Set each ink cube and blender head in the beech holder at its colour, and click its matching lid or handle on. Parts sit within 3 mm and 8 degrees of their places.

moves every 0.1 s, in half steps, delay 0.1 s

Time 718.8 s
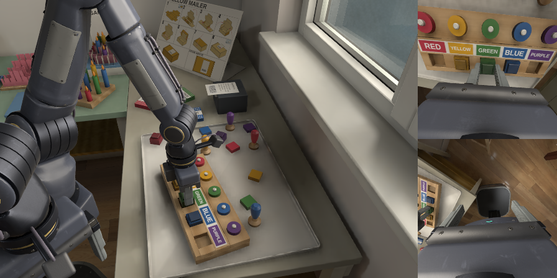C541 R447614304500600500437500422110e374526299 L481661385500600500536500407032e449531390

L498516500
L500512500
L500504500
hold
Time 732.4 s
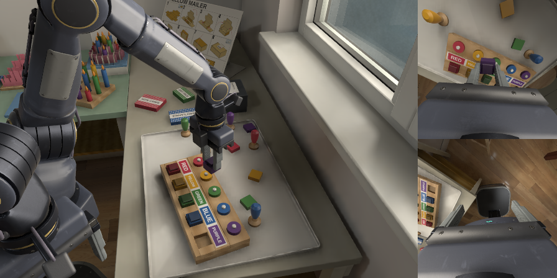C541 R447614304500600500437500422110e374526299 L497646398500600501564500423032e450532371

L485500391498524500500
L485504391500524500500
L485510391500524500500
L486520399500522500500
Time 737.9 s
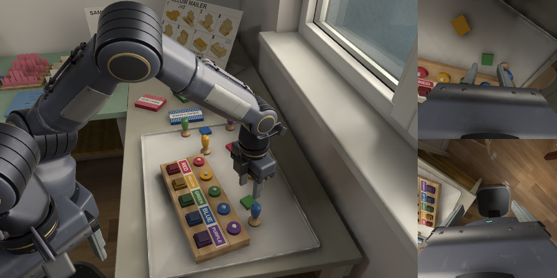C541 R447614304500600500437500422110e374526299 L522661389500600500555500416044e470550362

L498544500
L498528500
L498518498500500500477
L498508500
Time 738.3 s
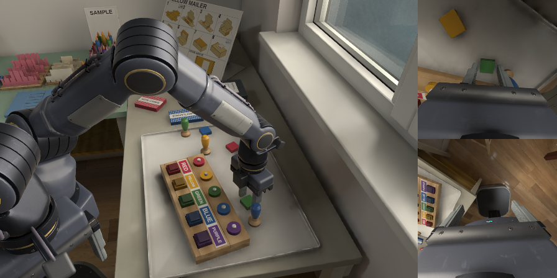C541 R447614304500600500437500422110e374526299 L522670389500600500555500416044e474555363

L498504500
hold
hold
hold
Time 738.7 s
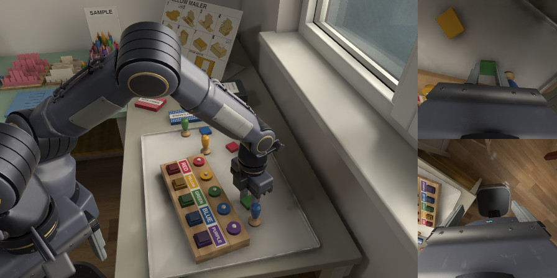C541 R447614304500600500437500422110e374526299 L522672389500600500555500416033e475556363

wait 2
L494472499
L486448498
L459430496500506498500
L428432493500510500500
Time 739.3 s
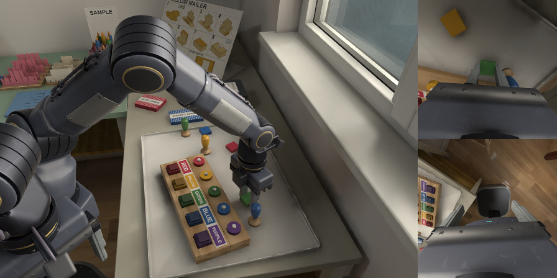C541 R447614304500600500437500422110e374526299 L521667389500600500555500416032e472552363

L403450491500514500500e428432503
L391472489500516500500
L389490489500516502500
L393496491500514502500
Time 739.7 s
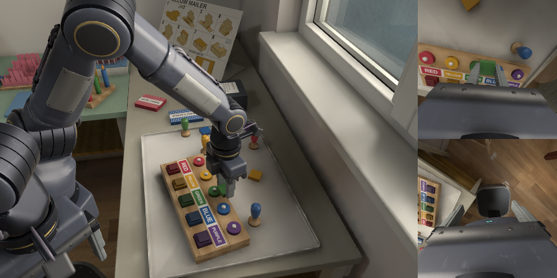C541 R447614304500600500437500422110e374526299 L504657387501600500547499412032e458538365

L406498493500512502500
L428500493502510500500
L451504496502508500500
L471506497500504500500
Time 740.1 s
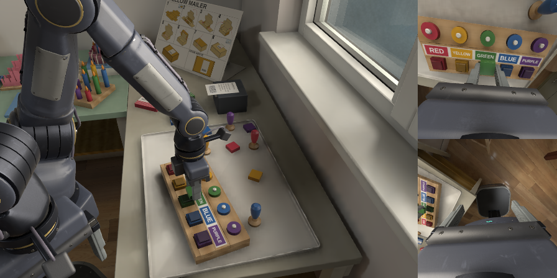C541 R447614304500600500437500422110e374526299 L485657385500600500539500408032e448531369

hold
L494500499
hold
hold
L498504500
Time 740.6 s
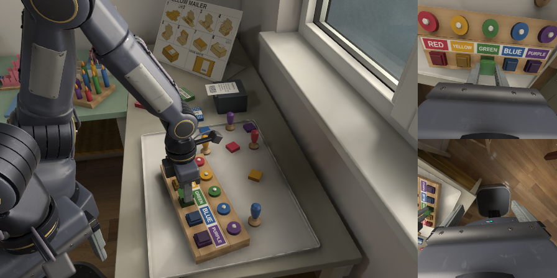C541 R447614304500600500437500422110e374526299 L481658385500600500537500407032e447530370

L498510500500502500500
L498512500
L500512500
L498512500
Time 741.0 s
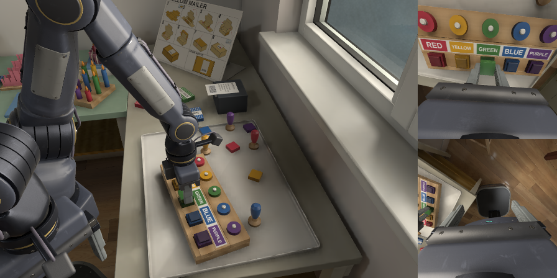C541 R447614304500600500437500422110e374526299 L481660385500600500536500407032e449531370

L498514500
L498514500
L498516500
L498520500
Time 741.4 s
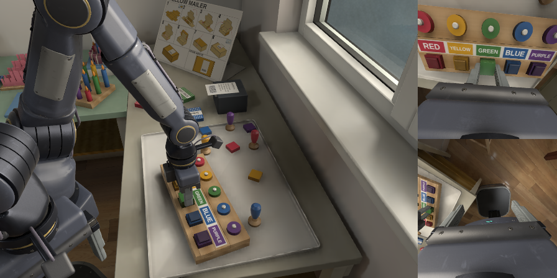C541 R447614304500600500437500422110e374526299 L481662385500600500536500407032e451533370

L498524498
hold
hold
hold
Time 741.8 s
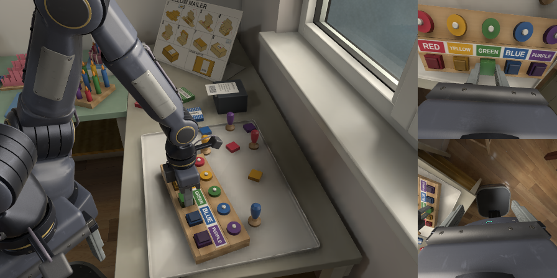C541 R446614304500600500437500422110e374526299 L481662385500600500536500407032e452533370

hold
L498512500
L498500500500500500512
L498498500
hold
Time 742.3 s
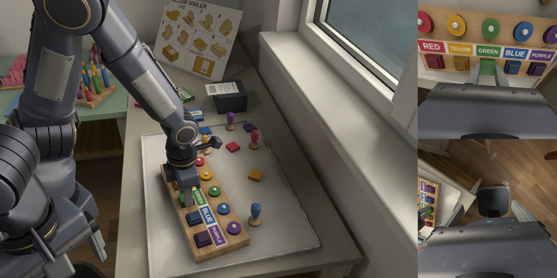C541 R447614304500600500437500422110e374526299 L481662385500600500536500407032e451533370

hold
hold
hold
L498494498
L498478500
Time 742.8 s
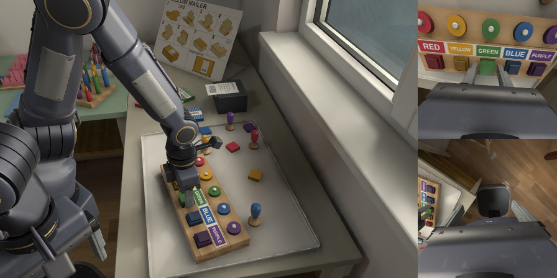C541 R447614304500600500437500422110e374526299 L481662385500600500536500407044e451533370

L501456506
L512442526500496500500
L526440550500494500500
L538454573500492500500
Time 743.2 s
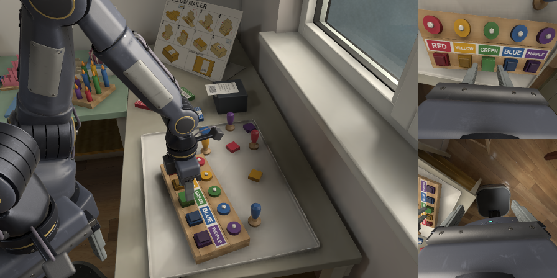C541 R447614304500600500437500422110e374526299 L482655387500600500537500407044e445529371

L544468586500490500500e520508523
L547480592500490500500e540518520
L547486592502490500500
L549490593502488500500
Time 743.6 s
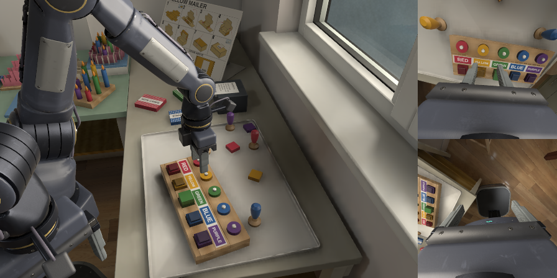C541 R447614304500600500437500422110e374526299 L491647403500600500543500410044e447530377

L549494593500488500500
L549498591500490500500
L549500593500490498500
L547506594502490498500
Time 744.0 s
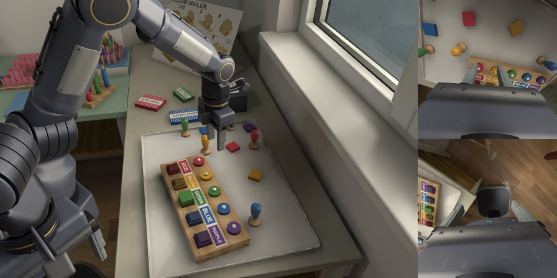C541 R447614304500600500437500422110e374526299 L502646423499600500550500413044e458536382

L545512590502490498500
L538522575500492500500
L530528558500494500500
L516528534e533540515
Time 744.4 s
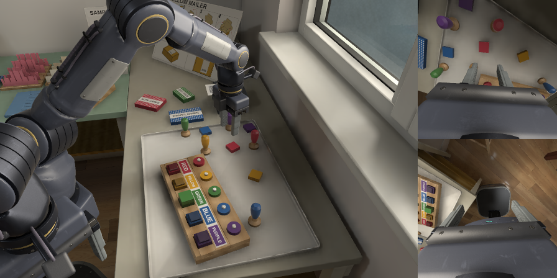C541 R447614304500600500437500422110e374526299 L512649441500600500556500417044e470547390

L506524515502498498500
L501512504
hold
hold
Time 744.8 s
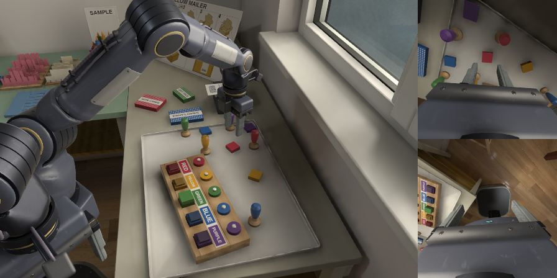C541 R447614304500600500437500422110e374526299 L514654445500600500557500418044e475553392

L498516498
L498536498
L496554499
L496558501
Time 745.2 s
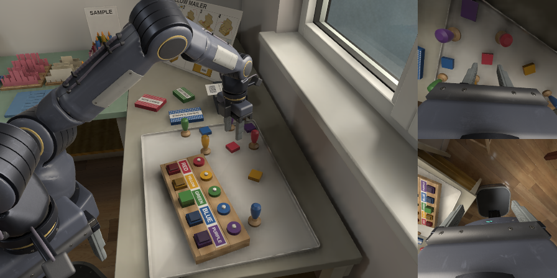C541 R447614304500600500437500422110e374526299 L514659445500600500557500418044e476555393

L498552500
L498542500
L498530500
L498520500500498500477
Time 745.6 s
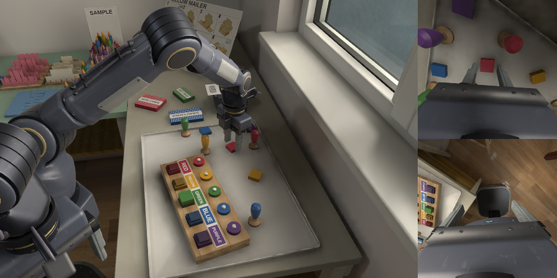C541 R447614304500600500437500422110e374526299 L514670445500600500557500418044e480561395

L500508498
L498502498
hold
hold
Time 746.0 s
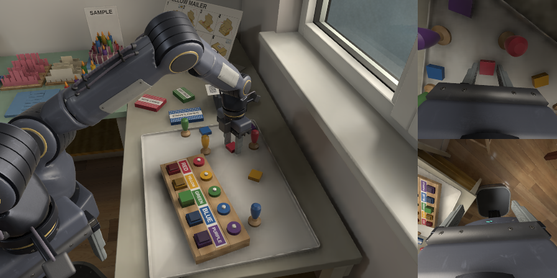C541 R447614304500600500437500422110e374526299 L514672445500600500558500419036e481563395

hold
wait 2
L496474499
L491448495500502500500
L477422483500504500500
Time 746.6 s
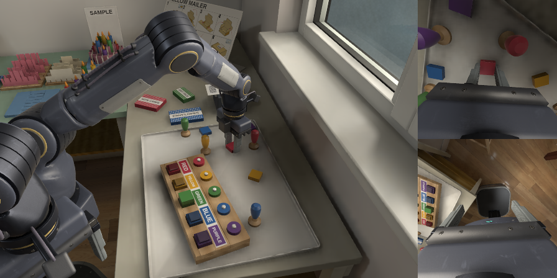C541 R447614304500600500437500422110e374526299 L514671445500600500558500418032e480562395

L457416470500506500500e451428471
L438422457500510500500e436420470
L423440448500512500500e427422473
L414462441498512500500e422428482
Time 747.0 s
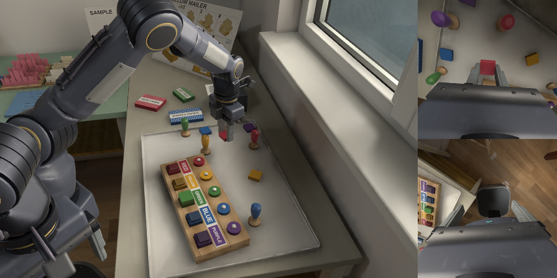C541 R447614304500600500437500422110e374526299 L506655440500600501554500416032e470547390

L409474438498514500500
L407484436500514502500
L407492436500514502500
L411504435500514502500
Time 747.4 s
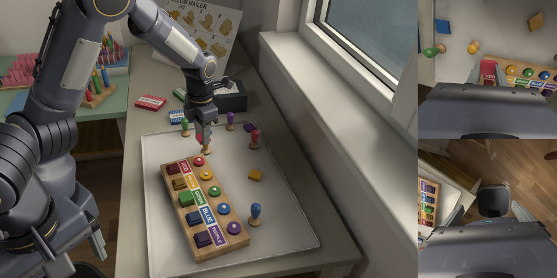C541 R447614304500600500437500422110e374526299 L489649427501600500546500411032e453533387

L418514442500512500500
L436528458500508500500
L454536469500506500500
L475534484
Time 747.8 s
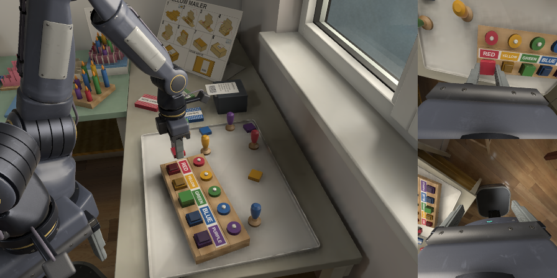C541 R447614304500600500437500422110e374526299 L473652416501600500538500408032e440527390

L491526493
L496514501
hold
L498498498
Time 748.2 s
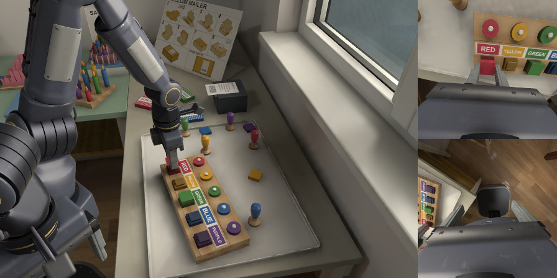C541 R447614304500600500437500422110e374526299 L470658414500600500537500407032e445529390

hold
L498500500
L498504500500502500500
L496508501
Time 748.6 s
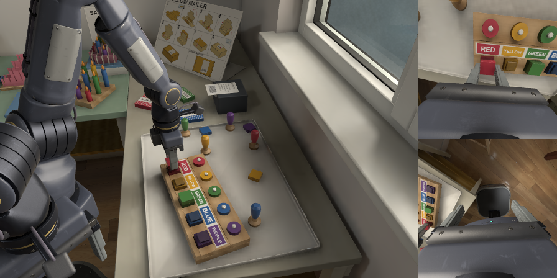C541 R447614304500600500437500422110e374526299 L470658413500600500537500407032e445529390

L496512499
L496514499
L498514500
L498512500
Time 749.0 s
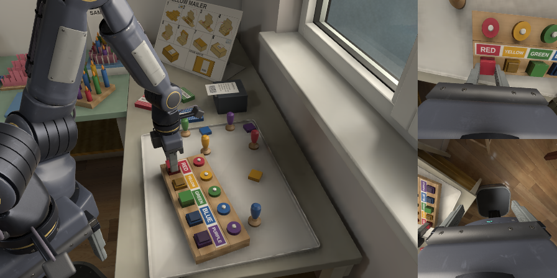C541 R447614304500600500437500422110e374526299 L470661413500600500536500407032e448530390

L498512500
L498514498
L498520498
L498522498
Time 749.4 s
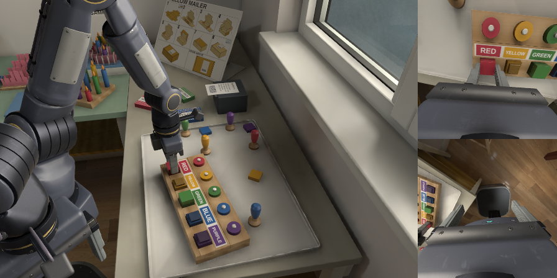C541 R446614304500600500437500422110e374526299 L470662414500600500536500407032e450531391

L498524498
hold
hold
L498512498
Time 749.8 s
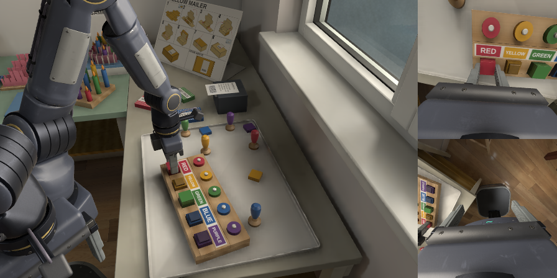C541 R446614304500600500437500422110e375526299 L470662414501600500536500407032e450531391

L498500498498500502512
L498498498
L498500498500500500500
hold
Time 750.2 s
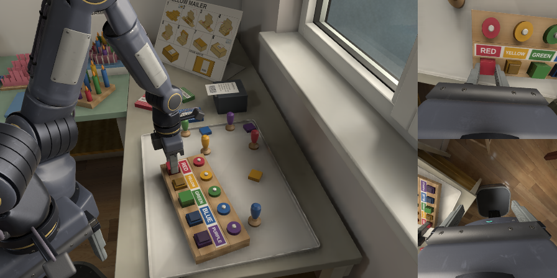C541 R447614304500600500437500422110e374526299 L470662414500600500536500407038e449531391

hold
hold
L498492500
L500474500
L503452504e454476491
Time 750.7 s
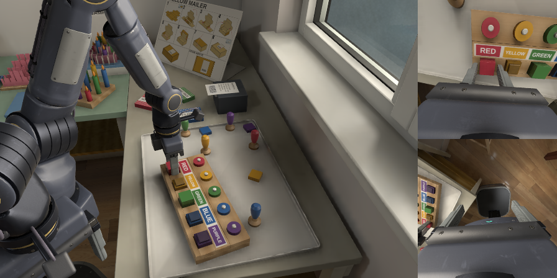C541 R447614304500600500437500422110e374526299 L470662414500600500536500407044e449531391

L517438518e450476494
L534438537500500500495e469486499
L556458556e517508495
L570480568e558526493
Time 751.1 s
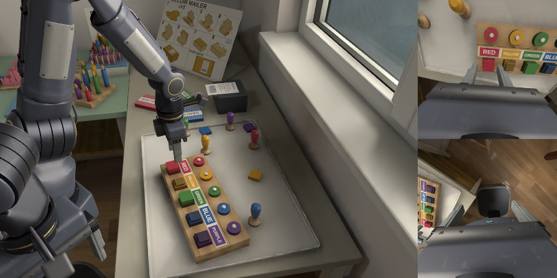C541 R447614304500600500437500422110e374526299 L474651417500600500536500407044e440527390

L577494575500498500500e581540497
L577498575
L577498575
L577498575
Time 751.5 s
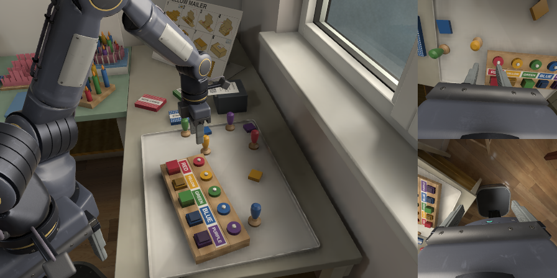C541 R447614304500600500437500422110e374526299 L489649432499600500537500407039e454534389

L577498575
L576500573500498498500
L577498575
L577500575
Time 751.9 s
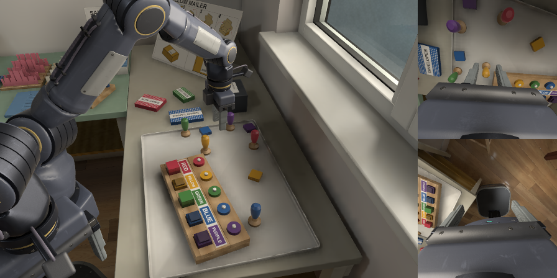C541 R447614304500600500437500422110e374525299 L505649447500600500537500407039e468546395

L575502573e549580543
L572506571502498498500
L565510565
L553514550
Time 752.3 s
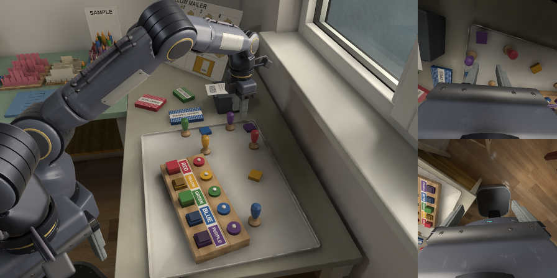C541 R447614304500600500437500422110e374526299 L521650463500600500538500408039e478562404

L533518531
L517520516
L505512505
hold
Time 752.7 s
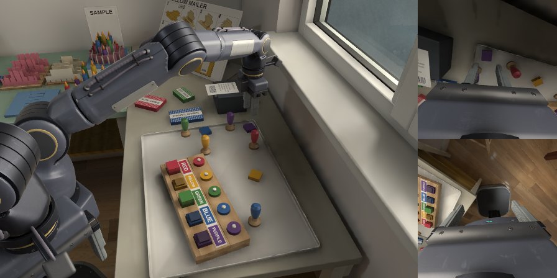C541 R447614304500600500437500422110e374526299 L529654470500600500539500408039e481574412

hold
hold
L498516500
L498534500
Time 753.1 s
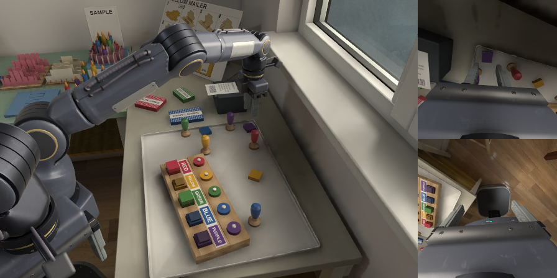C541 R447614304500600500437500422110e374526299 L530654471500600500539500408039e481574412

L498552500
L498556500
L498554498
L496542501500498500500
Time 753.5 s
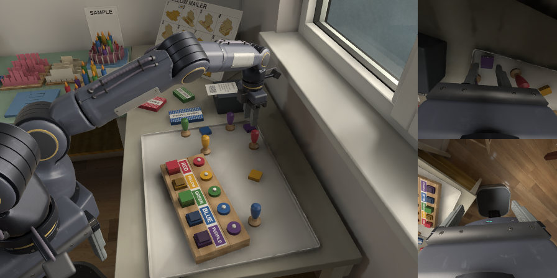C541 R447614304500600500437500422110e374526299 L530665471500600500539500408039e483579413

L498528500
L498518500500500500482
L498510498
L498504498
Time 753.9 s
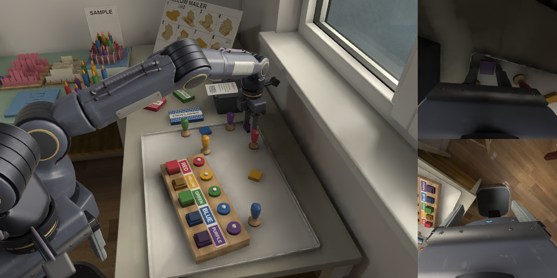C541 R447614304500600500437500422110e374526299 L530672471500600500539500408039e484583414

hold
hold
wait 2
L498474498
L495448495
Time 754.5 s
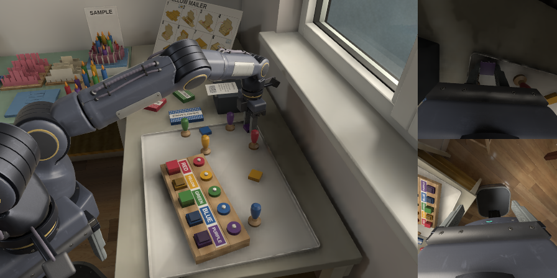C541 R447614304500600500437500422110e374526299 L530672471500600500539500408032e484583414

L491422479e493446471
L483414458
L477420433
L468438416
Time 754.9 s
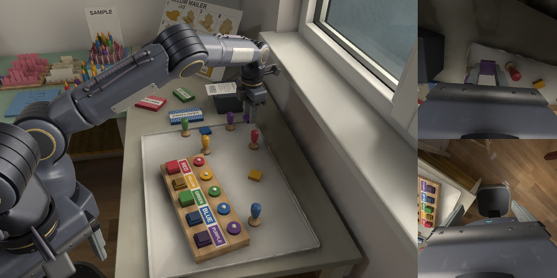C541 R447614304500600500437500422110e374525299 L528657465500600500539500408032e482573409

L466460402
L463472398
L463482397e467440432
L463488397500502500500
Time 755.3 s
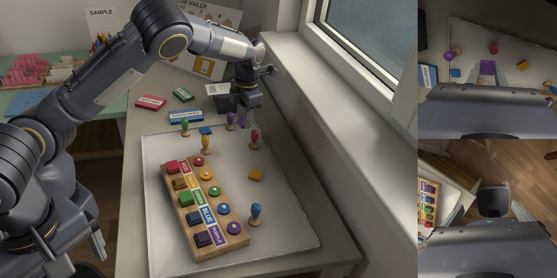C541 R447614304500600500437500422110e374525299 L521649445500600500539500408032e476555395

L463494397
L463496397
L463498397
L465498394
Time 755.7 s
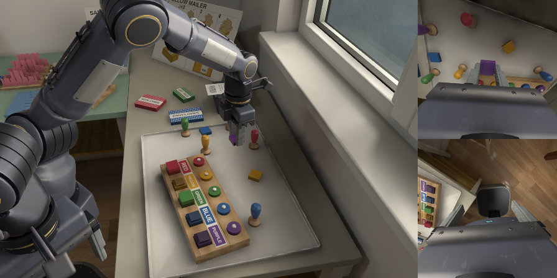C541 R447614304500600500437500422110e374526299 L514648424501600500538500408032e467544383

L463498395e460470450
L463498395
L463498395500502502500
L465498394
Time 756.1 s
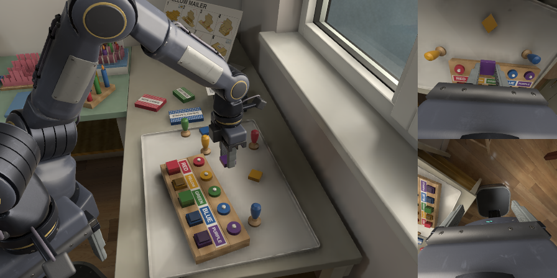C541 R447614304500600500437500422110e374526299 L507648402500600500538500408032e458537373

L465498396
L463498395
L463498395e457490448
L463500397e461494447
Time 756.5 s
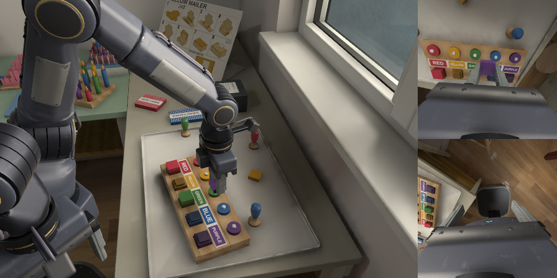C541 R447614304500600500437500422110e374526299 L500648380500600501537501407032e450533364

L465508398e467500448
L467518410498502498500e478506451
L475530433e494514461
L483538454
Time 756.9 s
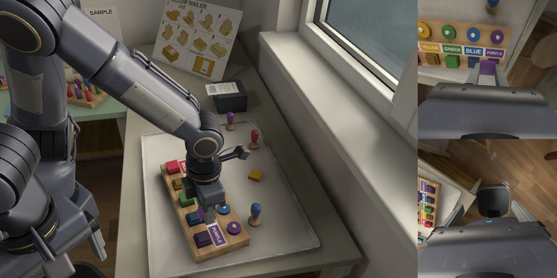C541 R447614304500600500437500422110e374526299 L494651361500600500537500407032e443533353

L490536477
L494526491
L498514498
L498504500500500500500
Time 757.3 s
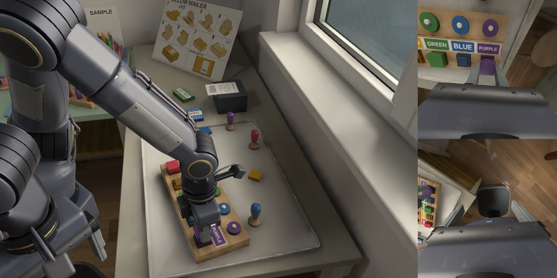C541 R447614304500600500437500422110e374526299 L492658356500600500537500407032e445536348

hold
hold
L500502500
L500508502
L500512502
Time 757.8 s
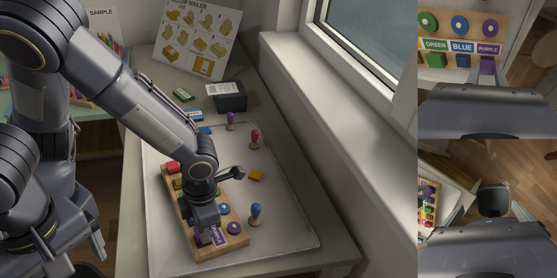C541 R447614304500600500437500422110e374526299 L493659356500600500537500407032e446537348

L498512500
L498512500
L498514500
L498516500
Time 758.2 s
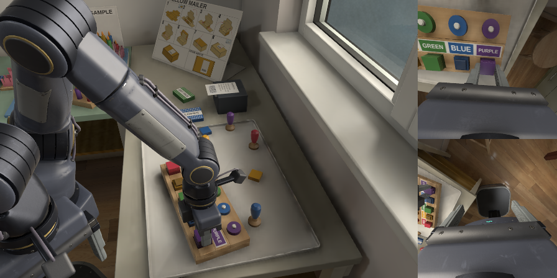C541 R447614304500600500437500422110e374526299 L493661356500600500537500407032e448538348

L498518500
L498522500
L498528500
hold
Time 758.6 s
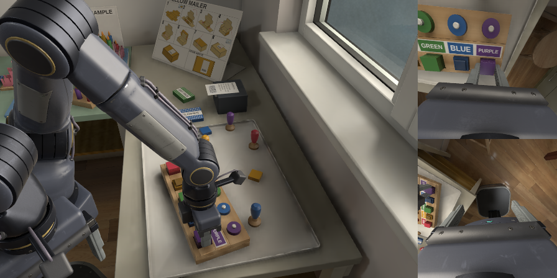C541 R446614304500600500437500422110e374525299 L493662356500600500537500407032e449539348

hold
L498526500
L498512500
L498500500500500500512
L498498500
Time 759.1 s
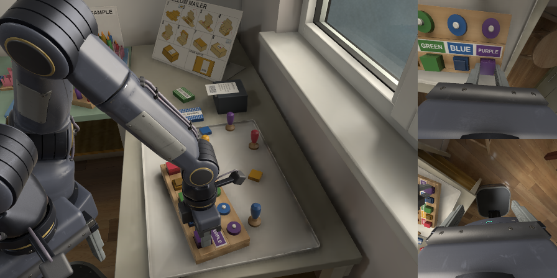C541 R446614304500600500437500422110e374526299 L493662356500600500537500407032e449539348

L498498500
hold
L498492500
L498474502
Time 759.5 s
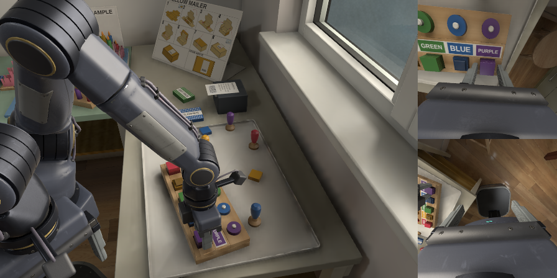C541 R447614304500600500437500422110e374526299 L493662356500600500537500407044e449539348

L501454504500498500500
L511442520500492500500
L524440539500486500500
L539458565500478500500
